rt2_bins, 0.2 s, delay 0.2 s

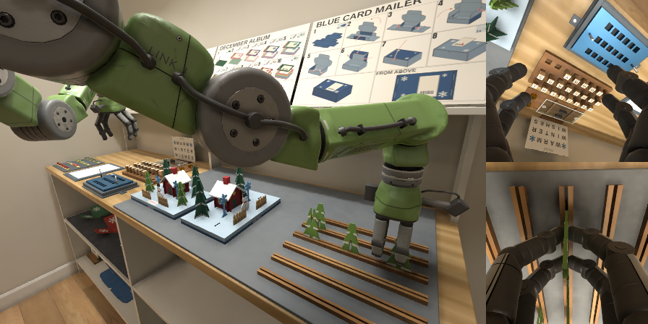R 497 -427 44, 0 0 -100, -100 0 0, 0, tips 19 -6 146, 18 6 146, -18 5 145, -18 -4 145. L 412 465 235, 16 13 -98, -53 85 2, 85, tips 18 50 147, 18 -51 146, -18 -51 146, -18 51 146. Base. Camera 36 -446 348, 75 61 -27, 62 -78 -5

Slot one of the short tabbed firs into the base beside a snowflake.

0 128 128 131 128 128 128 255 128 128 128 128 128 128 128 128 128 128 128 128 128 128 128 128 128 128 84 128 128 128 128 128 128 128 128 128 128 128 128 128 128 128
